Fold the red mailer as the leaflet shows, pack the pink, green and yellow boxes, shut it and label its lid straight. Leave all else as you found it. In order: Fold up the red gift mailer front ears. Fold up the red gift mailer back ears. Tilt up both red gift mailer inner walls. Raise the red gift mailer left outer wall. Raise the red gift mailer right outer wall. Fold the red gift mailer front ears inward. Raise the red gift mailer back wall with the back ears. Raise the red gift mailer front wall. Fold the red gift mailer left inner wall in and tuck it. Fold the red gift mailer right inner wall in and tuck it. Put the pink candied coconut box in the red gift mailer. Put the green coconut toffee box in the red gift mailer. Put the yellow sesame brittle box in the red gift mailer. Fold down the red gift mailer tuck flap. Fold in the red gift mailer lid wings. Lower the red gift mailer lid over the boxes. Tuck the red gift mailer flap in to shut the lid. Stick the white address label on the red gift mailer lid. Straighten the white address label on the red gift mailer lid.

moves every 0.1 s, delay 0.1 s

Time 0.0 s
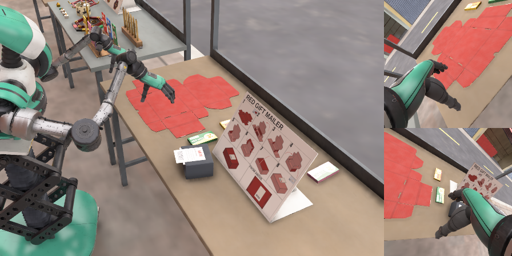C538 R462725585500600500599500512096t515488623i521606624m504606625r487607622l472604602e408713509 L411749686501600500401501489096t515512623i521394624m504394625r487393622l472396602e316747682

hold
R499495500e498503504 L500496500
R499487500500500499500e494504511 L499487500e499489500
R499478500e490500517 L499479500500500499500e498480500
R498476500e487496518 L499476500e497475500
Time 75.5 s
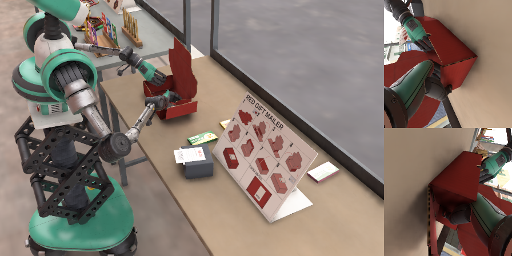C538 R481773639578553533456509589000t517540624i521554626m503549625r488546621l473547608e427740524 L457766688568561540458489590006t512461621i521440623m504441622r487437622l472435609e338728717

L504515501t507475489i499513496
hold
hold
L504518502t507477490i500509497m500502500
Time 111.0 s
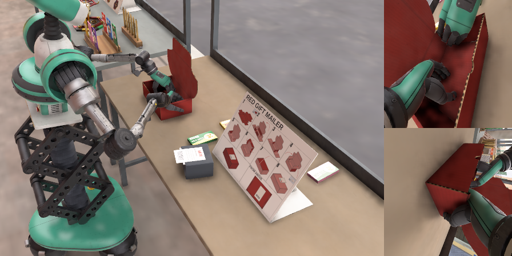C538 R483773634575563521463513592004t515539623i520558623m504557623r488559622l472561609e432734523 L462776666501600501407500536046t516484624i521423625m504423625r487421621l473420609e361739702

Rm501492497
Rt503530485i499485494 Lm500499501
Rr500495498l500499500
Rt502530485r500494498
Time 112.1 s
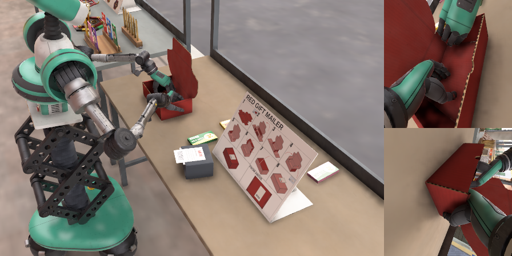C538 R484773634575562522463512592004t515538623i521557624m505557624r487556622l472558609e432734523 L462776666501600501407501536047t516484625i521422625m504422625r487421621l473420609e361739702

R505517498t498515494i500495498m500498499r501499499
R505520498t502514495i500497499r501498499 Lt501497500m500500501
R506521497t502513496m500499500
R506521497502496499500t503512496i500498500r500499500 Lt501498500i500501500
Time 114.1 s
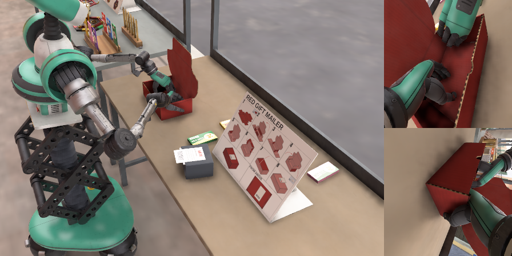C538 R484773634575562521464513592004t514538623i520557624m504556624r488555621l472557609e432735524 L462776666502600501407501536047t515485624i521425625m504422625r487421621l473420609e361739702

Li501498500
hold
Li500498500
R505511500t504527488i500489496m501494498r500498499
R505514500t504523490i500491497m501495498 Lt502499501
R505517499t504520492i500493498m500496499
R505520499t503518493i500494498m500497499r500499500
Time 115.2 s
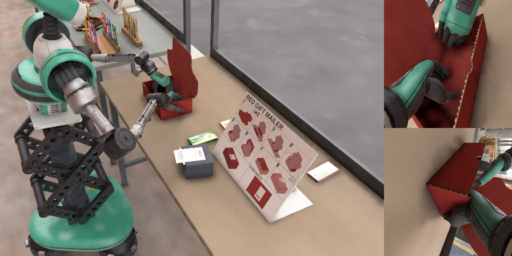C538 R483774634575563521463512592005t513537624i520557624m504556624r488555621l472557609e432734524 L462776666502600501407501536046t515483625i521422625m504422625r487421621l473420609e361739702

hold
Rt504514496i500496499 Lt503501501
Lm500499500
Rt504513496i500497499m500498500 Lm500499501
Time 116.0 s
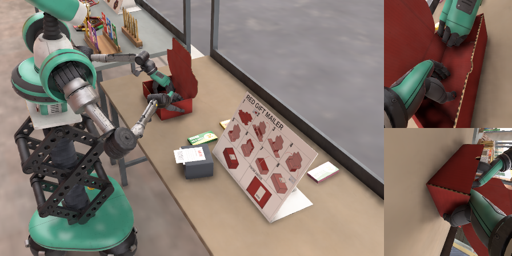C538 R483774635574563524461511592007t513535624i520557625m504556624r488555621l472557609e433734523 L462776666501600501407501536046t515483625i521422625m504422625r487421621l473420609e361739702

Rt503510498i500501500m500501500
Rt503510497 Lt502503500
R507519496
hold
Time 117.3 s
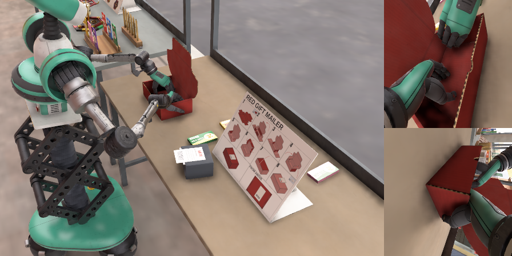C538 R483774635572564526460509591016t514531624i521562625m504562625r488562621l472564609e434732522 L462776666502600501407501536046t515483624i520422625m504422625r487421621l473420609e361739702

R504504497500500498500t501499500i500501500m500501500r500501500l500502500 Lt501505502
R504496498501500498500t501495500i500505500m500504500r500505500l500505500
R503488499502499498500t500497500i500502500m500502500r500502500l500502500 Li501498500
R502480500t500493500i500506500m500506500r500506500l500506500
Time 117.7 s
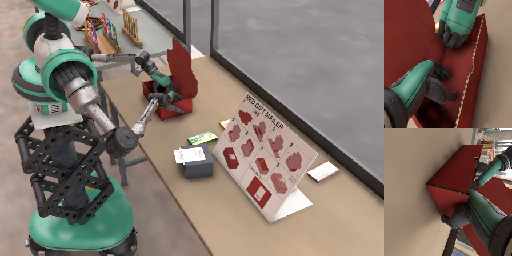C538 R483773634572565523461511592021t516529624i521564625m504564625r488565621l472567609e434733522 L462776666502600501407501536047t515486625i520424626m504422626r487421621l473420609e361739702

R500475501t499497500 Lt501501500
R500482501
R500494501 Lt501501500i500499500
R501501501 Lt501500500
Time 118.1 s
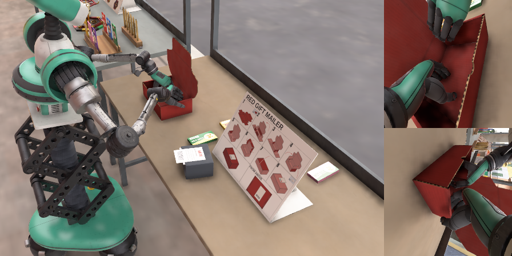C538 R483764634573563525460510591031t515523624i521569625m504570625r488570621l472572609e435730521 L462776666501600501407501536049t515486625i521422626m504422626r487421621l473420609e361739702

hold
hold
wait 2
R502503502 Lt500495500i500503500m500502500
Lt501491499i499505499m500503499
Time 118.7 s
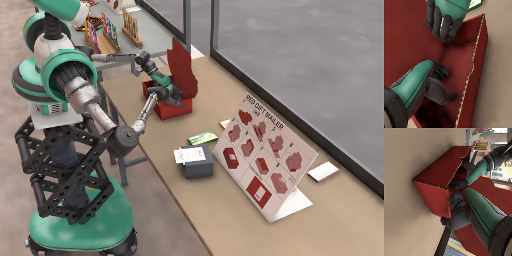C538 R483764634573563525460509591032t515523624i521570625m504570625r488571621l472573609e435730521 L462776666502600501407501536049t515486624i521422625m504422625r487421621l473420609e361739702

hold
hold
Li500504500
R501495500t500499500i500501500m500501500r500501500l500501500 L499515500t500493500i500503500l500499500
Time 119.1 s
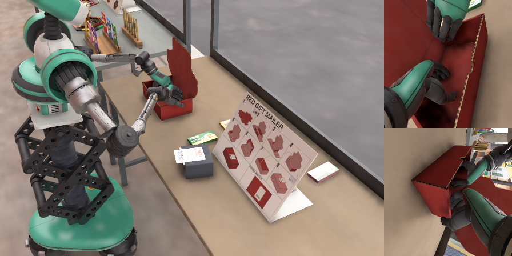C538 R483764634573563525460510591032t515523624i521570625m504570625r488571621l472573609e435730521 L462776666502600501407501536046t515484624i521423625m504424625r487421621l473420609e360739702

R499479498500499500500e502495497 L501510498500499500500t500497501i500500501m500498501r500499500l500498500
R498469495501502504500t500498500i500502500m500502500r500502500l500502500e503491494 L503502496500498500500t500502501i500496501m500494501r500497500l500496500
R500473489505511513500 L502489496t501504501i501493501m500493501r500495500l500495500
R503481484508519520500t500497500i500503500m500503500r500502500l500502500 L501475497t501504500i501491500m500493500
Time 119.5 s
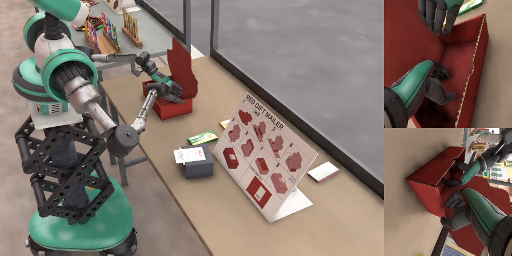C538 R482757633572564525460508591033t515523624i521571625m504571625r488572621l472574609e436728519 L462776665501600501406500535047t514486624i520425625m504423625r487421621l473418609e361739702

R503485481509522523500t500498500i500502500 L500465499m500497500
R502486480510523523500t500498500i500502500m500502500r500502500l501502500 L499464500i500499500
R503486480510523523500r500502500 L498466500
R505488477509524522500t500497500i500502500m500502500r500503500l500503500 L498466502
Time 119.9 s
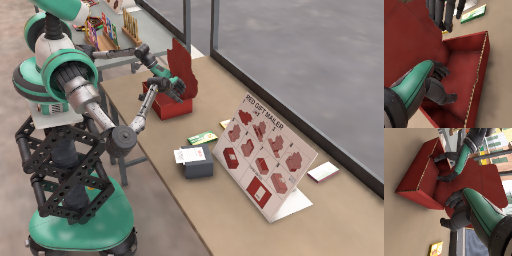C538 R483751626555582516489488599039t515520624i521574625m504574625r488574621l472576609e434726516 L463764664502600501406501535058t515489624i521417625m504417625r487417621l473414609e363737703

R508490469508525521500 L495468506500499500500
R512494457507527518500t500496500i500503500m500503500r500503500l500503500 L490472511500497500500t500501500i500499500m500499500r500499500l500499500
R517498443504530514500e480478468 L484480517500496500500
R520500435502532512500t500497500i500504500m500503500r500503500l500503500e476475467 L480489522500495501500t500502500i500498500m500498500r500498500l500498500
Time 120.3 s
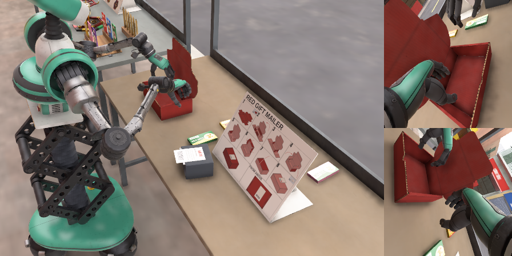C538 R485747612534593511529478593043t515518624i521576626m504576625r488577621l472579609e430722508 L460751667502600501406502533058t515490624i521417626m504417625r487416621l473414609e364733706

R521501432502532511500m500503500l500503500e474481473 L478496526500494501500
R522501432502532511500t500497500i500503500m500503500r500503500l500503500e472495482 L477499527500494500500t500502500i500498500m500498500r500498500l500498500
R522502431501532511500t500497500i500503500m500503500r500503500l500503500e473509490 L477500526500495500500
R521501428501532511500t500496500i500503500m500503500r500504500l500503500 L477498526499495501500t500502500i500498500m500498500r500498500l500499500
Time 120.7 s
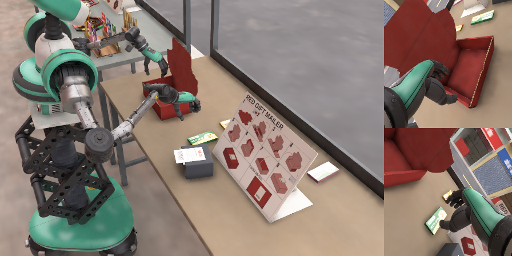C538 R493747585520598503570483570050t515515624i521579626m504579625r487580621l472582609e419715497 L452748677502600501403502525061t515491624i521415626m504415625r487415621l472412609e354731712

R517502425501532511500i500503500m500503500l500503500 L477499526499494501500
R509502421501530509500t500497500i500503500m500503500r500503500l500503500 L477499526500494500500t500502500i500498500m500498500r501498500l500499500
R494503416500526506500t500496500i500504500m501504500r500504500 L477499526500494500500
R481504412500523503500l500503500 L477499526500494501500t500502500i500498500m500498500r500498500l500498499
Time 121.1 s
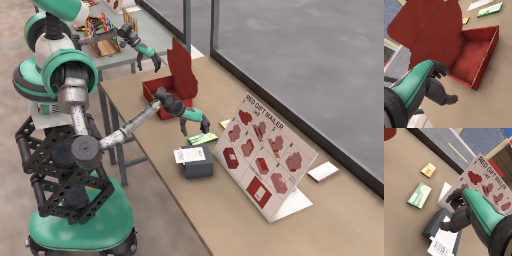C538 R499747554506600501594494532057t515511624i521583626m503583625r487584621l472586609e408722496 L442747688502600501402502517065t515493624i521413626m504413625r487413621l472411609e342728717

R475504410499521502500t500495500i500504500m500504500r500504500l501501500e447517504 L477498526500494501500
R474505409499520502500m500503500r500503500l501502500e454510505 L477499526500494500500t500502500i500498500m500498500r500498500l500497499
R475505409499520503500t500495500i500505500m500505500r500505500l500504499e462506505 L477499526500494500500t500502500
R475505410500521503500 L477499527500494501500t500502500i500498500m500498500r500498500l499496499
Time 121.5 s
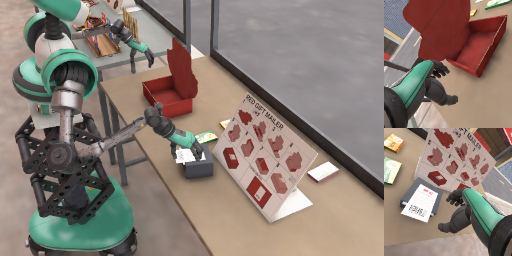C538 R490749518503600500600497502067t515506625i521587626m504587625r487588621l473589609e387729498 L433747698502600501400502509069t515495624i521411626m504411625r487411621l473412609e329721720

R475504410500521502500t500495500i500505500m500505500r500505500l499505498 L477499527500494501500t500502500
R478504423499518502500r500503500 L481499522500495500500
R487503456499510501500l500502499 L489499512l500499500
R495502485
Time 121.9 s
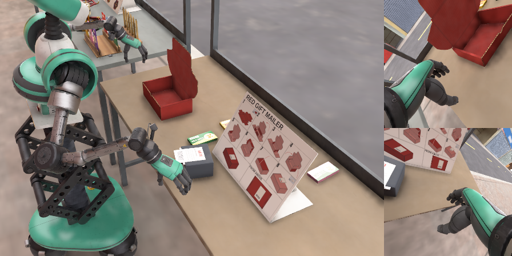C538 R480750483501600501596499474077t515501625i521593626m504593625r487593622l472594607e378731500 L424746709502600501400502501072t515497624i521410626m504409625r487409621l472408608e316710722

hold
R500501501499500501500 L501501500500500501500
L500500500
hold
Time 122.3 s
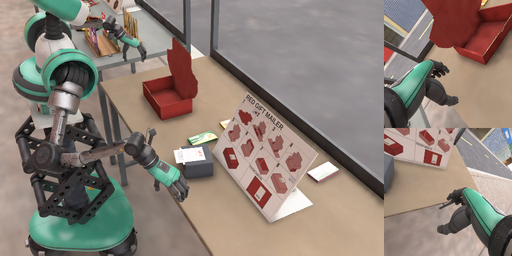C538 R478750480500600500596500471078t515500624i521593626m504593625r487594622l472595607e378731500 L423746710502600501400502500073t515497624i521409626m504409625r487409621l472408608e315708722

hold
hold
R500499499
L499499500
R499499499
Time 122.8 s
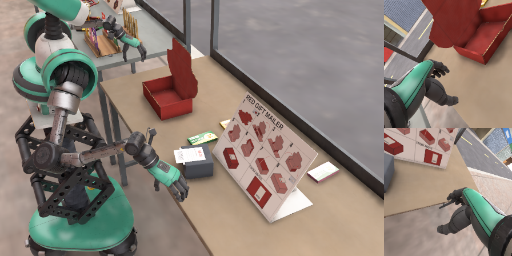C538 R478750479500600500596500471078t515500624i521593626m504593625r487594622l472595607e378731500 L423746710502600501400502500073t515497624i521409626m504409625r487409621l472408608e315708722

hold
hold
hold
B500499500
B499496502
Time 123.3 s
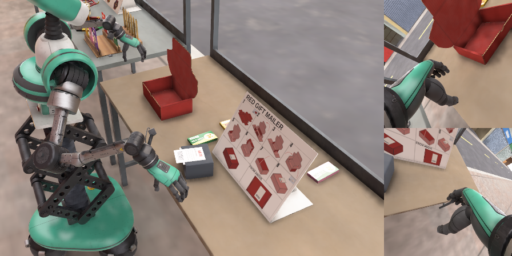C538 R478750479500600500596500471078t515500624i521593626m504593625r487594622l472595607e378731500 L423746710502600501400502500073t515497624i521409626m504409625r487409621l472408608e315708722

L500500500 B498491503
B497485505
Rl500499500 B497480506
B496475508
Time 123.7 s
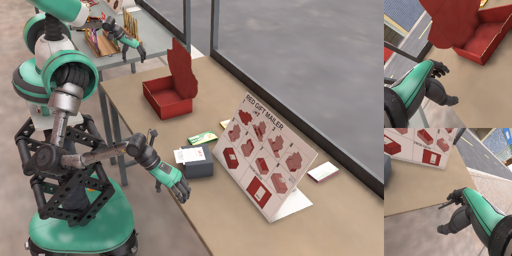C538 R480750477500600500596500472078t515500624i521593626m504593625r487594622l472595607e379731497 L423746707502600501400502499073t515497624i521409626m504409625r487409621l472408608e315708718

Rl500501500 B494471509
B493466511
B493462513
B493458514
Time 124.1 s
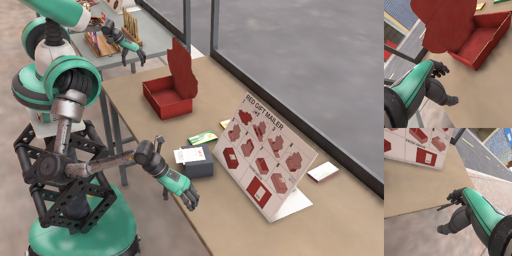C538 R487750468500600500597500475078t515500624i521593626m504593625r487594622l472595607e385731486 L424746696502600501400502496073t515497624i521409626m504409625r487409621l472408608e315708706

B492455515
B491452515
B491449516
B490447517
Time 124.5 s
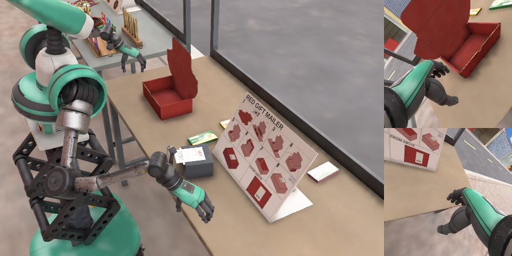C538 R499750455500600500598500479078t515500624i521593626m504593625r487594622l472595607e396731470 L425746681502600501400502492073t515497624i521409626m504409625r487409621l472408608e316708687

B490445518
B490444518
B490443519
B490443519
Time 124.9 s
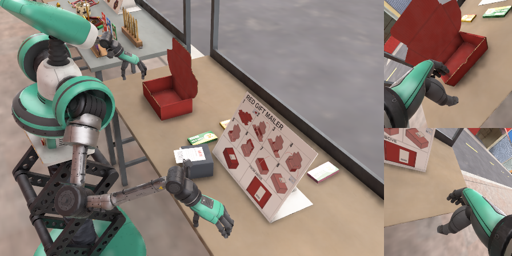C538 R511750442500600500599500483078t515500624i521593626m504593625r487594622l472595607e409731451 L428746664502600501401502488073t515497624i521409626m504409625r487409621l472408608e319708663

B490443519
B490444518
B490445518
B491447517
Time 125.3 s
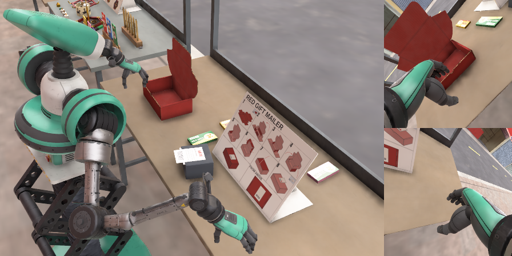C538 R528750427500600500599500489078t515500624i521593626m504593625r487594622l472595607e424731431 L432746643501600501402502482073t515497624i521409626m504409625r487409621l472408608e323708638

B491449517
B491451516
B491454515
B492457513
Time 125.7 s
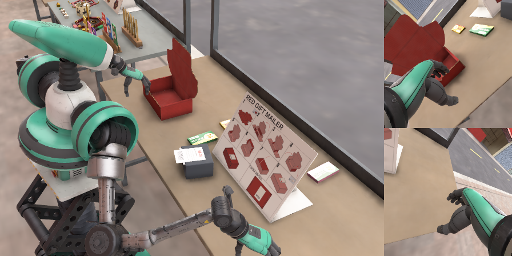C538 R543750415500600500600500494078t515500624i521593626m504593625r487594622l472595607e439731414 L436746627501600501403502477073t515497624i521409626m504409625r487409621l472408608e327708616

B493461512
B494466511
B495470510
B495474509
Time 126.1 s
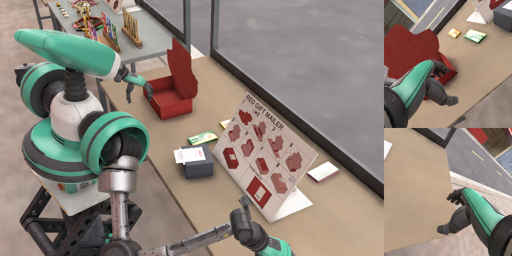C538 R554750407500600500600500497078t515500624i521593626m504593625r487594622l472595607e450731402 L440746614501600501404502474073t515497624i521409626m504409625r487409621l472408608e332708599

B496479507
B497485505
B498490503
B499495502
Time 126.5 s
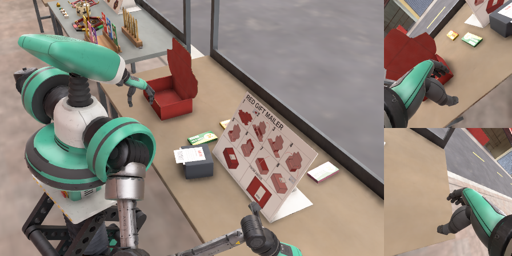C538 R560750402500600500600500499078t515500624i521593626m504593625r487594622l472595607e457731395 L442746608501600501404502472073t515497624i521409626m504409625r487409621l472408608e334708590

B499497502
B497496505
B494492511
B491488517
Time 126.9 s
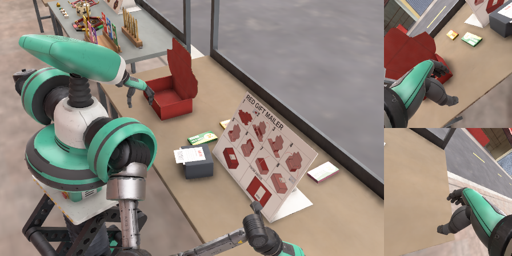C538 R561750403500600500600500500078t515500624i521593626m504593625r487594622l472595607e458731393 L441746607501600501404501471073t515497624i521409626m504409625r487409621l472408608e334708588

B489484522
B487481526
B484477532
B481474537
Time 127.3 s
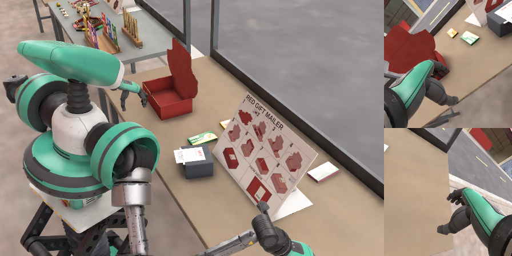C538 R566750404500600500600500506078t515500624i521593626m504593625r487594622l472595607e465731389 L435746602501600501406502466073t515497624i521409626m504409625r487409621l472408608e329708576

B479470541
B478467544
B476464549
B475462552
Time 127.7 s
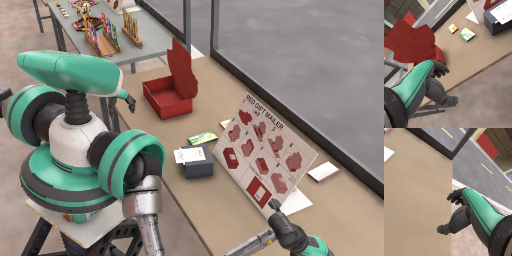C538 R578750410500600500598500519078t515500624i521593626m504593625r487594622l472595607e478731382 L422746588501600501411502454073t515497624i521409626m504409625r487409621l472408608e322708552

B473459555
B472457557
B471456559
B471455560
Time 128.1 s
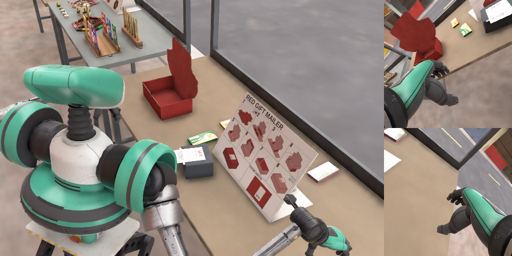C538 R592750418500600500594500534078t515500624i521593626m504593625r487594622l472595607e497731375 L410746570501600502420502440073t515497624i521409626m504409625r487409621l472408608e316708519

B470455562
B470454562
B470454562
B471454561
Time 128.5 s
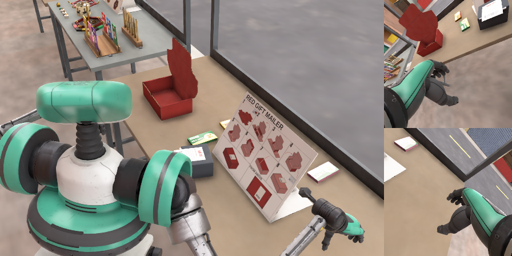C538 R605750430500600500587500550078t515500624i521593626m504593625r487594622l472595607e519731371 L399746547501600502432502427073t515497624i521409626m504409625r487409621l472408608e316708481

B471455561
B471456559
B472458557
B474460554
